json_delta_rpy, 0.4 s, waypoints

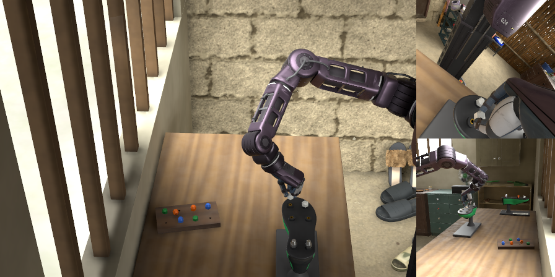R 446 -192 192, 0 0 -100, -72 70 0, 4, tips 14 26 104, 14 49 106, 6 38 53, -8 36 47, -18 35 43. Base. Camera 1427 904 1451, -44 -68 -59, -83 56 -3

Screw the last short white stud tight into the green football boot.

{"arm": {"position": {"x": 0.7, "y": 3.2, "z": -14.0}, "grip": 0.00, "thumb": {"thumb_x": 2.9, "thumb_y": 21.1, "thumb_z": -8.1}, "index": {"index_x": 2.9, "index_y": -22.0, "index_z": -10.2}, "middle": {"middle_x": 0.0, "middle_y": 0.0, "middle_z": -0.1}, "ring": {"ring_x": -0.1, "ring_y": 0.2, "ring_z": -0.3}, "little": {"little_x": 0.3, "little_y": 0.0, "little_z": 0.0}}, "base": {"forward": 0.1, "left": 0.1, "turn_left": 0.0}}
